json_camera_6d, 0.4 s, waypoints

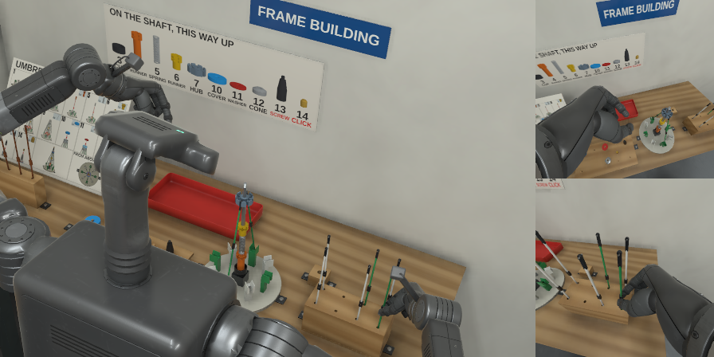R 253 282 1504, -56 45 70, 54 -45 71, 0, tips 15 39 124, 16 55 126, 7 45 64, -10 42 57, -22 41 52. L -221 -112 1488, 41 83 38, -36 54 -76, 5, tips 15 -32 124, 16 -61 126, 6 -43 74, -10 -40 66, -21 -39 59. Base. Camera 1247, 6 -80 -59
{"right": {"position": [0.253, 0.282, 1.504], "rotation": [-0.637, -0.771, -0.013, 0.535, -0.454, 0.712], "gripper": 0.000, "thumb": [0.015, 0.039, 0.124], "index": [0.016, 0.055, 0.126], "middle": [0.007, 0.045, 0.064], "ring": [-0.010, 0.042, 0.057], "little": [-0.022, 0.041, 0.052]}, "left": {"position": [-0.221, -0.112, 1.488], "rotation": [0.834, -0.176, -0.523, -0.364, 0.536, -0.762], "gripper": 0.005, "thumb": [0.015, -0.032, 0.124], "index": [0.016, -0.061, 0.126], "middle": [0.006, -0.043, 0.074], "ring": [-0.010, -0.040, 0.066], "little": [-0.021, -0.039, 0.059]}, "base": [0.000, 0.000, 0.000]}

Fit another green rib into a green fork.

{"right": {"position": [0.259, 0.230, 1.465], "rotation": [-0.637, -0.771, -0.018, 0.531, -0.456, 0.715], "gripper": 0.000, "thumb": [0.016, 0.049, 0.121], "index": [0.017, 0.046, 0.123], "middle": [0.007, 0.045, 0.064], "ring": [-0.010, 0.042, 0.057], "little": [-0.021, 0.040, 0.052]}, "left": {"position": [-0.222, -0.112, 1.487], "rotation": [0.834, -0.177, -0.523, -0.364, 0.536, -0.762], "gripper": 0.005, "thumb": [0.015, -0.031, 0.124], "index": [0.016, -0.062, 0.126], "middle": [0.006, -0.043, 0.074], "ring": [-0.010, -0.040, 0.065], "little": [-0.021, -0.040, 0.059]}, "base": [0.000, 0.000, 0.000]}
